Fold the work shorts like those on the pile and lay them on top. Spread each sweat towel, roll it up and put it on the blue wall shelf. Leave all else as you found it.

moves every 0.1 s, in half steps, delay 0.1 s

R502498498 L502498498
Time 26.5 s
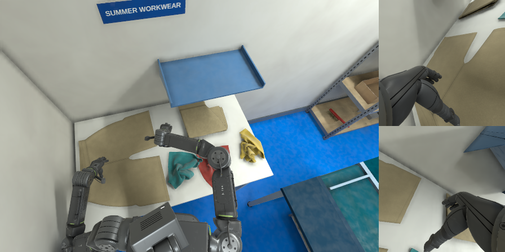C562 R476759370500600500508500600081t513490603i518589604m503590605r489590602l476588586e542698314 L394779325500600500492500400081t513510603i518411604m503410605r489410602l476412586e386762232

R514500497
R534502498502504500500
R564506497504506500500
R592510499506508500500
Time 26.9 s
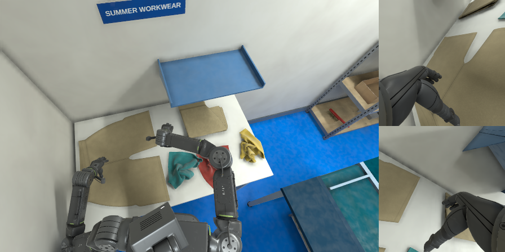C562 R481759370500600501510499600081t513490603i518589604m503590605r489590602l476588586e546697313 L394779325500600500492500400081t513510603i518411604m503410605r489410602l476412586e386762232

R612512500508510499500
R622512499508512497500
R624512497508512497500
R624514497508512497500
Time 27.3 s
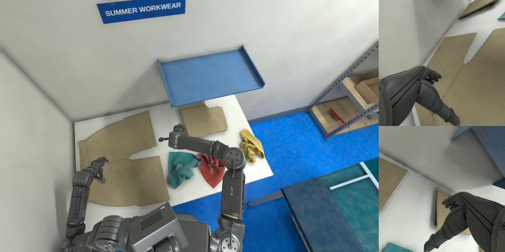C562 R500761371501600505516494599081t513490603i518589604m503590605r489590602l476588586e561696311 L394779325500600500492500400081t513510603i518411604m503410605r489410602l476412586e386762232

R624514497508512497500
R624514499508512497500
R624514499508512499500
R624514499508512499500
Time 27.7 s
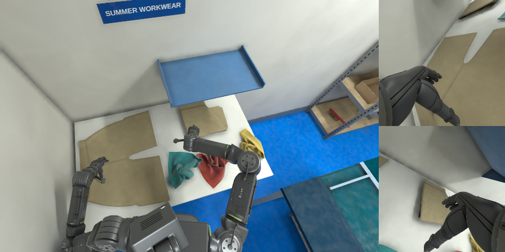C562 R520764371503599510522490597081t513490603i518589604m503590605r489590602l476588586e576697306 L394779325500600500492500400081t513510603i518411604m503410605r489410602l476412586e386762232

R624514497508512497500
R624514497508512497500
R612512498508512497500
R594510497506510498500
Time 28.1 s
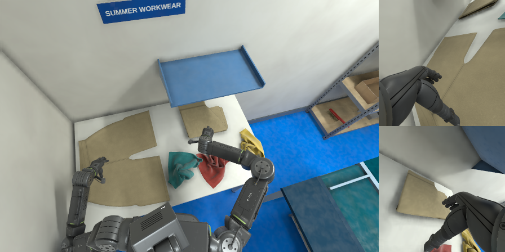C562 R540766371504599515529485595081t513490603i518589604m503590605r489590602l476588586e588699299 L394779325500600500492500400081t513510603i518411604m503410605r489410602l476412586e386762232

R564506497
R534504498502504500500
R514502499502502500500
hold
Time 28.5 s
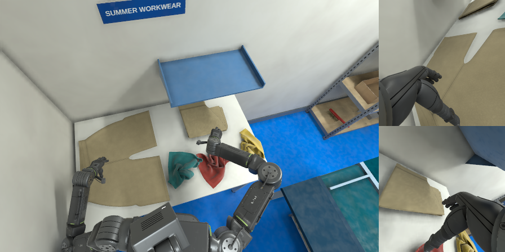C562 R548767371505599516531483593081t513490603i518589604m503590605r489590602l476588586e593700296 L394779325500600500492500400081t513510603i518411604m503410605r489410602l476412586e386762232

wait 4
R500496496
hold
hold
hold
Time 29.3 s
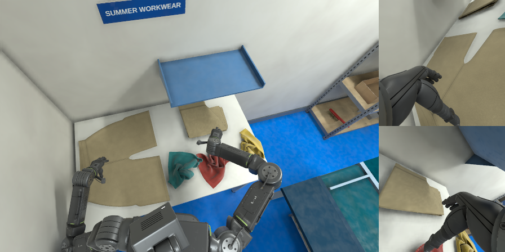C562 R548767371505599516531483593081t513490603i518589604m503590605r489590602l476588586e593699296 L394779325500600500492500400081t513510603i518411604m503410605r489410602l476412586e386762232

hold
B497498503
B488492510
B477484520
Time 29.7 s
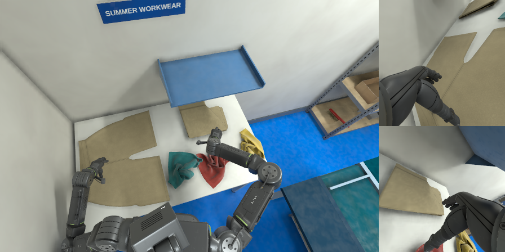C562 R547767371505599516530483594081t513490603i518589604m503590605r489590602l476588586e593699295 L393780322500600499493499400081t513510603i518411604m503410605r489410602l476412586e387762229

B467476530
B459470537
B453467541
B451465543
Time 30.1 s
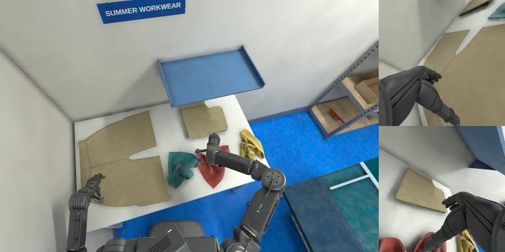C562 R543767357503598517520483596081t513490603i518589604m503590605r489590602l476588586e597699288 L395779292500600500504500400081t513510603i518411604m503410605r489410602l476412586e398762200

B453465542
B457468539
R502502502 B462473534
B471480526
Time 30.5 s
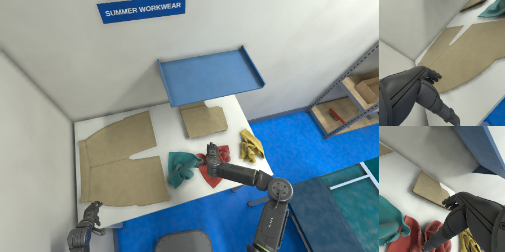C562 R540767342501598517508483598081t513490603i518589604m503590605r489590602l476588586e601700280 L401779260500600500516500401081t513510603i518411604m503410605r489410602l476412586e415762169

B482487517
B492495507
hold
hold
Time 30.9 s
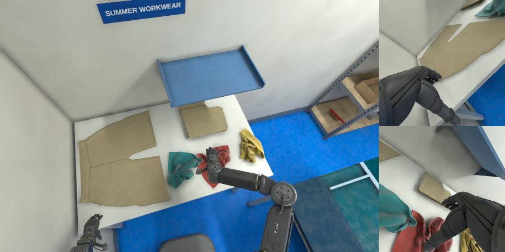C562 R539767338501598517505483598081t513490603i518589604m503590605r489590602l476588586e602700278 L403779252500600500519500402081t513510603i518411604m503410605r489410602l476412586e419762162

hold
hold
hold
hold
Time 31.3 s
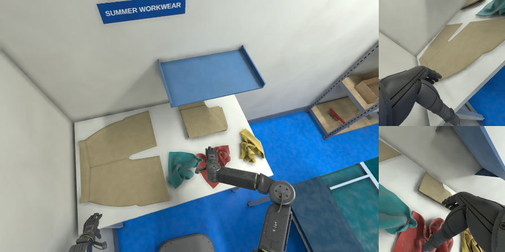C562 R539767339501598517505483598081t513490603i518589604m503590605r489590602l476588586e602699278 L403779253500600500519500402081t513510603i518411604m503410605r489410602l476412586e419762162

hold
hold
R500500496500500502500
R491502491497502508500
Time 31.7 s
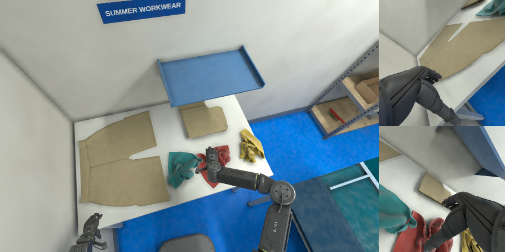C562 R539767339501599517505483598081t513490603i518589604m503590605r489590602l476588586e602700278 L402779253500600500519500402081t513510603i518411604m503410605r489410602l476412586e419762162

R474508480487504519500e494502502
R451516465478508534500e490504505
R424522449466512551500e484502507
R399522429453518566500e479506510
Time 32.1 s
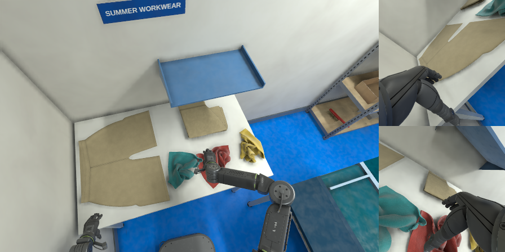C562 R531770334485599507511495599081t513490603i518589604m503590605r489590602l476588586e601700279 L403779253500600500519500402081t513510603i518411604m503410605r489410602l476412586e419762162

R377512413440526581500e479508510
R358498398427538594500e473512512
R343476387409548603500e471514512
R335450384391560608500e469516512
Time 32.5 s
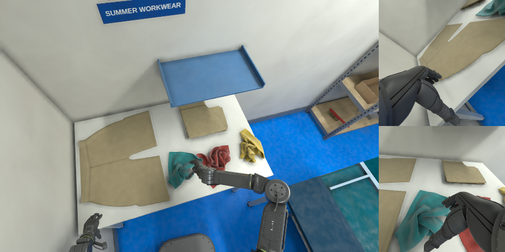C562 R507770317439576479521541589081t513490603i518589604m503590605r489590602l476588586e596702281 L402779253500600500519500402081t513510603i518411604m503410605r489410602l476412586e419762161

R334424390376570611500e465518513
R339398407358582611500e459514513
R355380432341590608500e459518513 Le498500502
R375374461327594603500e457522511 Le498500504
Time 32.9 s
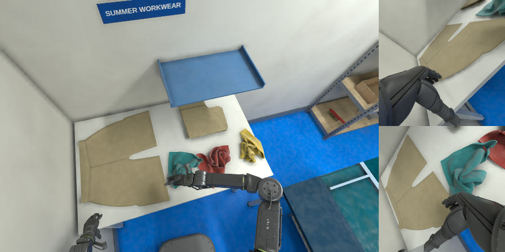C562 R479753301401506485502597526081t513490603i518589604m503590605r489590602l476588586e590703283 L402779253500600500519500402081t513510603i518411604m503410605r489410602l476412586e419762162

R399382491314596596500
R423404520306598588500
R447434538301598583500
R469472546301598577500e454528507
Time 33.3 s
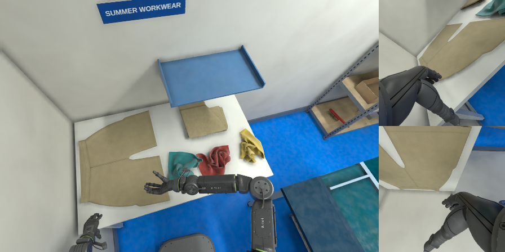C562 R464735304420477555444561444081t513490603i518589604m503590605r489590602l476588586e582707284 L402779253500600500519500402081t513510603i518411604m503410605r489410602l476412586e419762162

R487510543304598568500e456526505
R502544530312598560500e452526503
R515572511323598551500e454528501
R523588486336598540500e460526501
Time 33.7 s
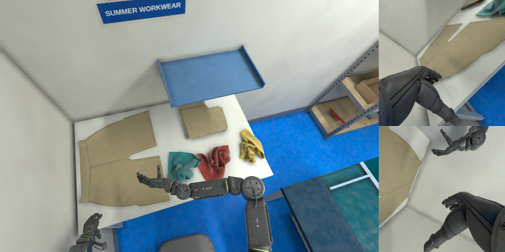C562 R464742312462540583408476469081t513490603i518589604m503590605r489590602l476588586e575712285 L402779253500600500519500402081t513510603i518411604m503410605r489410602l476412586e419762162

R530594466352596531500e458524499
R534592447369592519500e460520499
R537584435386584510500e466516498
R537572429404574501500e470514498
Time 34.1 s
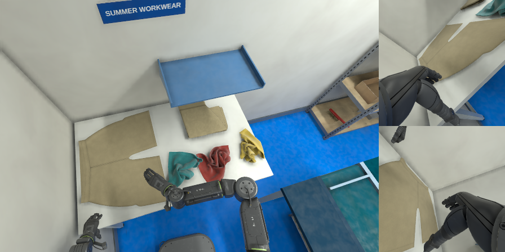C562 R469759304487589543416467544081t513490603i518589604m503590605r489590602l476588586e569715285 L402779253500600500519500402081t513510603i518411604m503410605r489410602l476412586e419762162

R535558431421564496500e474510498
R531544436437552492500e476508498
R526530448453540491500e484504499
R519518463470526494500
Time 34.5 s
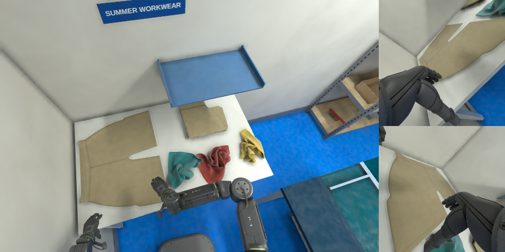C562 R475768292498600507436493576081t513490603i518589604m503590605r489590602l476588586e566717285 L402779253500600500519500402081t513510603i518411604m503410605r489410602l476412586e419762162

R511508479484514495500
hold
R504500496
hold
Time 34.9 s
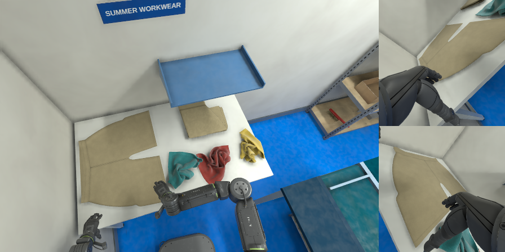C562 R476769290500600500440500580081t513490603i518589604m503590605r489590602l476588586e565717285 L402779253500600500519500402081t513510603i518411604m503410605r489410602l476412586e419762162

hold
Rt500504501i500496501m500496500r500496500l500497502 L493494513500498500500t500497501i500504501m500504500r500504500l500503502e480482507
Rt500509501i500491501m500490500r500491500l500493504 L482490527500496500500t500491501i500509501m500509500r500510500l500507504e457464515
Rt500511501i500487501m500488500r500488500l500491504 L466482551500492500500t500488501i500513501m500512500r500512500l500509504e432442531
Rt500513500i500488500m500488500r500488500l501490504 L455478567500490500500t500488500i500512500m500512500r500512500l501510504e417424546
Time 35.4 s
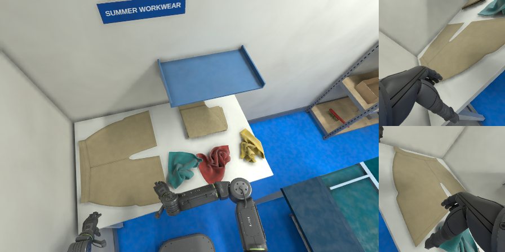C562 R476769289500600500440500580069t513498605i518579606m503581605r490581602l476581589e565717285 L400778257500600499521499402070t513502605i518421606m503419605r490419602l476419589e413757164

Rt500512500i500489500m500488500r500488500l501491503 L448474580502488500500t500489500i500511500m500512500r500512500l501509502e412408556
Rt500511500i500489500m500488500r500488500l500491501 L444472584502488502500t500489500i500511500m500512500r500512500l500509501e416400564
Rt500505500i500498500m500499500r500494500 L444472584502486502500t500495500i500501500m500501500r500506500e433412573
Rt501520497i500491499m500496499r500495500l500494500 L442470582502486502500t501480497i500509499m500504499r500505500l500505500e454436580
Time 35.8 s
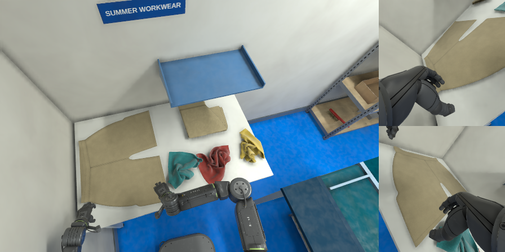C562 R476769290500600500440500580044t513511605i518567606m503568605r490567602l477569592e565717285 L391775271501600499527499404045t513490605i518433606m503432605r490433602l477430591e400742174

Rt500503500i500496500m500495500r500497500l500498500 L440470583502486502500t500497500i500504500m500505500r500503500l500504500e472464586
Rt500501500m500495500r500497500l500497500 L500500498500500500500t500499500m500505500r500503500
Rt500502500i500497500m500499500 Lt500499500i500502500m500501500
Rt502523494i500487497m500496499 Lt502478495i500512498m500504499
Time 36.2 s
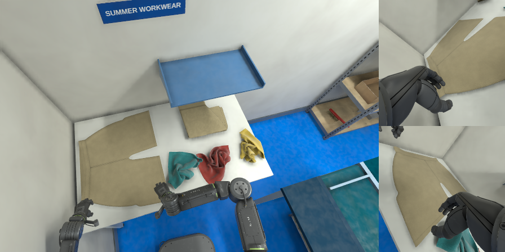C562 R476769289500600500440500580033t513517604i518562606m503564605r490564602l477566592e565717285 L389774272501600499528499404035t513483604i518437606m503435605r490436602l477434591e399741176

Rt504537484i499479494m500491497 Lt504463485i499520494m500509497
Rt504535482i499481493m500487497 Lt504464481i499520493m500512497
Rt498479506i500512503m500502502r500499500l500499500 Lt498520505i500489502m500498501r500501500l500501500
Rt498471509i501514503m500507503l501500500 Lt498529509m500493503r500501500
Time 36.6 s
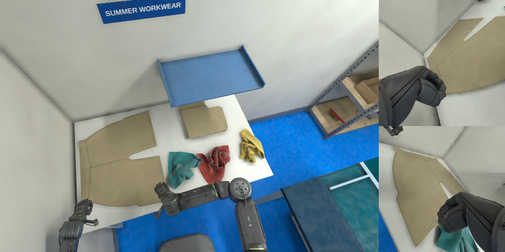C562 R476769290500600500440500580000t514543597i517551603m503555603r490564602l477565592e565717285 L389774272501600499528499404000t514457597i517449603m503444603r490436602l477434591e399741176

Rm500508502l501500500 Lr500500499
Rl500501500 Lr500499500
R502506498e498508500 L502504498r500499500e500506502
R502520498e498522500 L502518498e500520502
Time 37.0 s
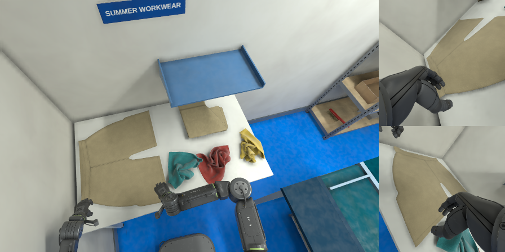C562 R476769290500600500440500580035t513516605i518563605m503563605r490563602l477566592e565717285 L389774272501600499528499404034t513484605i517438605m503437606r490436602l477435591e399741176

R502538498e498538500 L502538498e500536502
R502554498e498552500 L502554498e500550500
R502560500e498560500 L502562498e500558500
R502562500e498562500 L504562498e500560502
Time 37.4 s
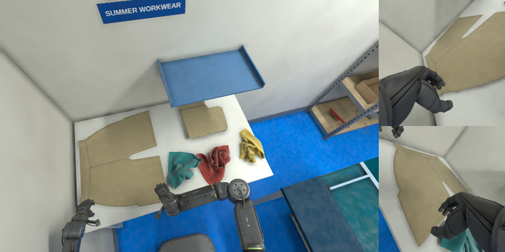C562 R476777290500600500440500580035t513515605i518563605m503563605r490563602l477566592e565725285 L389782272501600499528499404035t513485605i517438605m503437606r490436602l477435591e399748176

R502560498e500562500 L504560498e500560502
R504558498e500560500 L504556498e500558502
R504554498e500556500 L502552498e500556502
R502544498e500550500 L502542498e498552502
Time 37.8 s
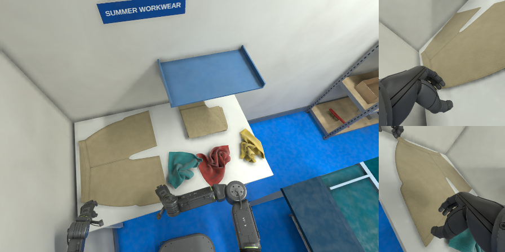C562 R476787290500600500440500580035t513515605i518563605m503563605r490563602l477566592e565735285 L389792272501600499528499404035t513485605i517438605m503437606r490436602l477435591e399758176

R502528498e498536500 L502528498e496538504
hold
L502502498
hold
